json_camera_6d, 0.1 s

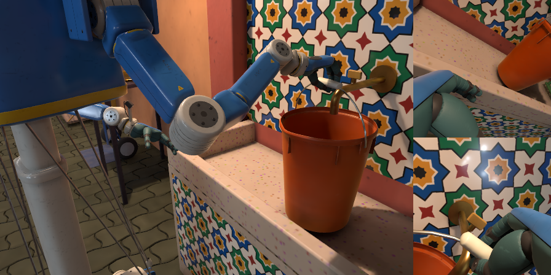R 359 -146 943, 55 67 49, 78 -62 -3, 0, tips 15 39 122, 21 50 124, 5 47 123. L -156 37 1137, 49 58 -65, -73 -14 -67, 96, tips 15 12 123, 21 -106 124, 4 -106 125. Base. Camera 1393, -5 -92 -39
{"right": {"position": [0.359, -0.146, 0.943], "rotation": [-0.289, -0.403, 0.869, 0.782, -0.623, -0.029], "gripper": 0.000, "thumb": [0.015, 0.039, 0.122], "index": [0.021, 0.050, 0.124], "middle": [0.005, 0.047, 0.123]}, "left": {"position": [-0.156, 0.037, 1.137], "rotation": [0.480, -0.801, -0.357, -0.727, -0.136, -0.673], "gripper": 0.096, "thumb": [0.015, 0.012, 0.123], "index": [0.021, -0.106, 0.124], "middle": [0.004, -0.106, 0.125]}, "base": [0.000, 0.000, 0.000]}

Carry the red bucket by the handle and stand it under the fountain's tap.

{"right": {"position": [0.359, -0.141, 0.945], "rotation": [-0.289, -0.402, 0.869, 0.782, -0.623, -0.029], "gripper": 0.000, "thumb": [0.021, 0.064, 0.111], "index": [0.019, 0.026, 0.110], "middle": [0.005, 0.044, 0.121]}, "left": {"position": [-0.156, 0.037, 1.137], "rotation": [0.480, -0.801, -0.358, -0.727, -0.135, -0.673], "gripper": 0.096, "thumb": [0.015, 0.012, 0.123], "index": [0.021, -0.106, 0.124], "middle": [0.004, -0.106, 0.125]}, "base": [0.000, 0.000, 0.000]}
